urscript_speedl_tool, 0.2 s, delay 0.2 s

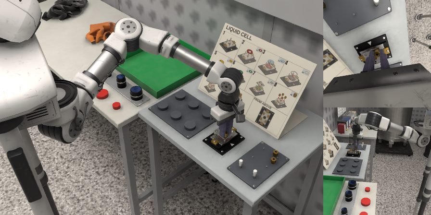R 185 935 964, 0 100 0, -84 0 -54, 16. Base. Camera 1006, -3 64 76, 100 4 0

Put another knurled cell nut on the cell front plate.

speedl(in_tool([0.000, 0.000, 0.000, 0.00, 0.04, 2.04]), a=5)
rq_move(255)
set_base([0.000, 0.000, 0.00])
